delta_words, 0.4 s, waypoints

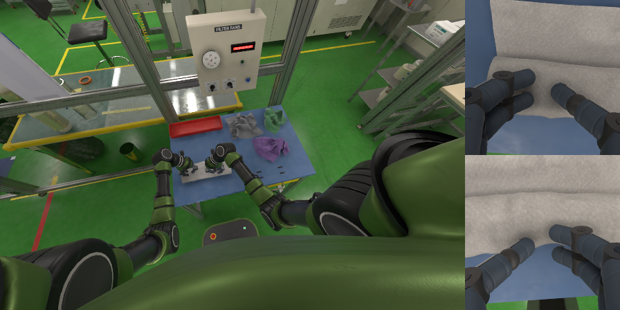R -99 876 354, 0 100 1, 97 -1 23, 14, tips 0 -16 146, 12 14 146, -12 16 147. L -252 876 348, 0 100 0, 97 0 23, 14, tips 0 16 145, 12 -15 147, -12 -15 146. Base. Camera 1734, 0 88 47, 100 0 0

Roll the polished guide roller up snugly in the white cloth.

R left 1 down 2 away 4 tipaway 0 open 1t500499500i500501501m500500500 L left 1 up 12 tipaway 0 open 2t500499500i500500500m500498501 B500500500
